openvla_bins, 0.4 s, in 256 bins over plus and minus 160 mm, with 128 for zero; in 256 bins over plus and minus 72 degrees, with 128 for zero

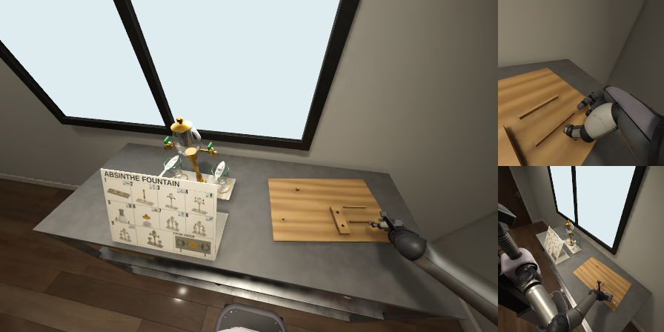R 492 216 639, -21 17 96, 95 -20 24, 22, tips 13 15 104, 13 63 105, 5 36 62, -8 34 55. Base. Head 11 46. Camera 683, 0 -70 -72

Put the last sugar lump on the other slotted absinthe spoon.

174 147 116 126 139 135 69 128 128 128 128 128 128 128 128 128 128 128 128 128 128 128 128 128
